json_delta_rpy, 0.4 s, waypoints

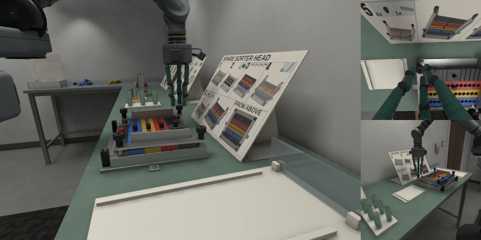R 609 5 103, 1 0 -100, 19 -98 0, 32. Base. Camera 137 -510 248, 65 70 -30, 73 -69 -2

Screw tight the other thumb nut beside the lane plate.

{"arm": {"position": {"x": 0.4, "y": 0.2, "z": 0.8}, "rotation": {"roll": -0.1, "pitch": 0.5, "yaw": 54.2}}, "base": {"forward": 0.1, "left": 0.1, "turn_left": 0.0}}
